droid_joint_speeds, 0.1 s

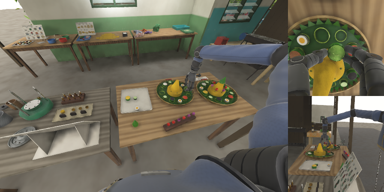R joints 101 61 -119 82 -72 8 -55, 769 -623 883, -1 1 -100, -97 23 2, 42, tips 0 -33 176, 15 32 178, -15 31 178. Torso joints 727. Base. Camera 132 -23 1546, 68 -16 -72, -23 -97 0

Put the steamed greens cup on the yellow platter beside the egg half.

[-0.19, -0.21, -0.02, -0.60, 0.12, 0.18, -0.33, 0.82, 0.000, 0.000, 0.000, 0.000, 0.000, 0.000, 0.000, 0.000, 0.000, 0.000, 0.000, 0.000, 0.00]
